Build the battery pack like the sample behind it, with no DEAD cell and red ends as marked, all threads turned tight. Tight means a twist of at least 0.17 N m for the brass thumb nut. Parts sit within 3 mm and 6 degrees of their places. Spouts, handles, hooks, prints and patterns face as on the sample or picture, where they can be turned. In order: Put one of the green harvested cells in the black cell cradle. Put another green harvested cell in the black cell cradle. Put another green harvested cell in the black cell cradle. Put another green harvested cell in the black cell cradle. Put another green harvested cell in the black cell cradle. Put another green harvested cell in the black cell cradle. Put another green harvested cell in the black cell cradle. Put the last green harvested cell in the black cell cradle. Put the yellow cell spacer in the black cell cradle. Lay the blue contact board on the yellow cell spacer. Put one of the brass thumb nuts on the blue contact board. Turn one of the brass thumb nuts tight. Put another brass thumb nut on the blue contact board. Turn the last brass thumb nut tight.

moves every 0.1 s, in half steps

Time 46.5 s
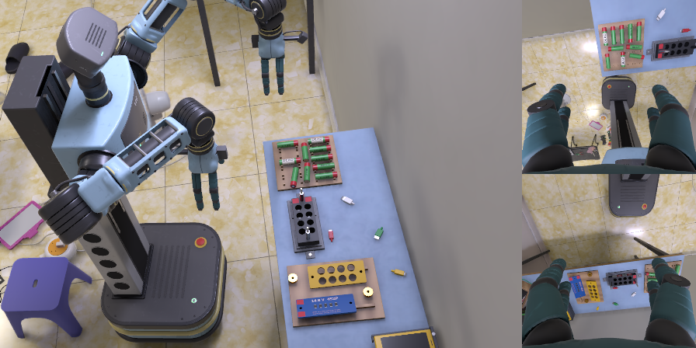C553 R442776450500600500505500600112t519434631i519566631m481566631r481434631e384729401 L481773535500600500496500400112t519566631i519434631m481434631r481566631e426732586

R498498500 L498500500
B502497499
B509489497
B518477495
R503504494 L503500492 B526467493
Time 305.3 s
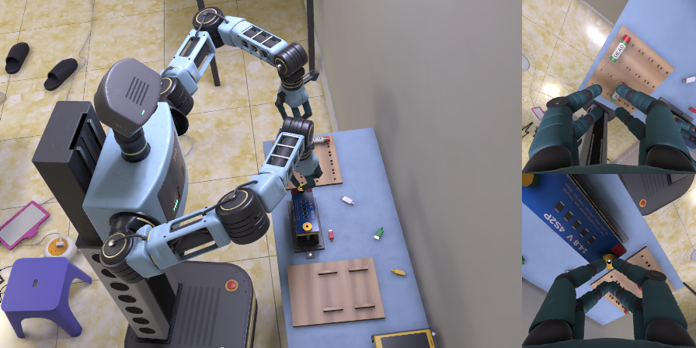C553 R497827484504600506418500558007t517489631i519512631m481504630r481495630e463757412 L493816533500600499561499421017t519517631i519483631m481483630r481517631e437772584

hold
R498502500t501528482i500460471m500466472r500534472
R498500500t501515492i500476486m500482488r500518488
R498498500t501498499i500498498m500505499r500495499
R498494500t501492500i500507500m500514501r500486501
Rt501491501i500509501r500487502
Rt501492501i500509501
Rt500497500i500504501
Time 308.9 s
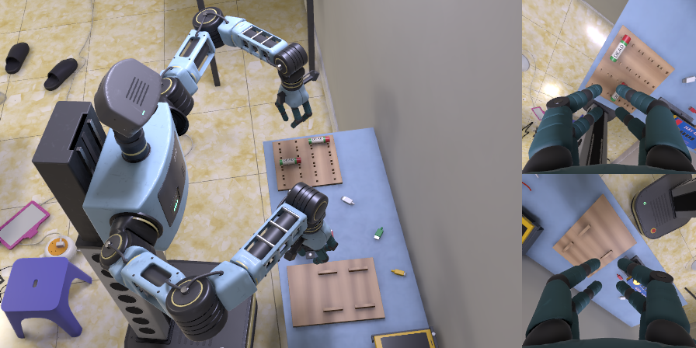C553 R500806418505600507419500558022t519481631i519519631m481518631r481482631e444750359 L493816533500600499561499421017t519517631i519483631m481483630r481517631e436772584

hold
hold
hold
hold
hold
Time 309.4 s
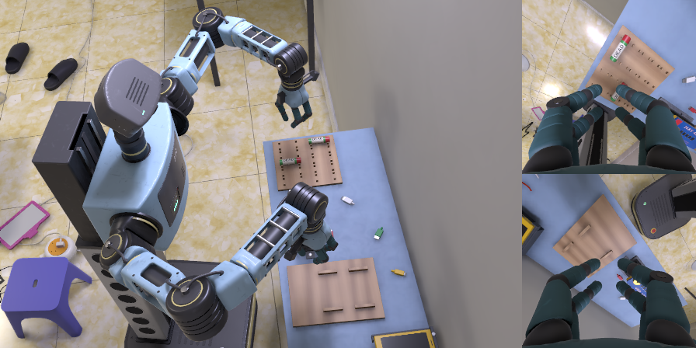C553 R500806418504600506419500558022t519481631i519519631m481518631r481482631e444750359 L493816533500600499561499421017t519517631i519483631m481483630r481517631e436772584

done
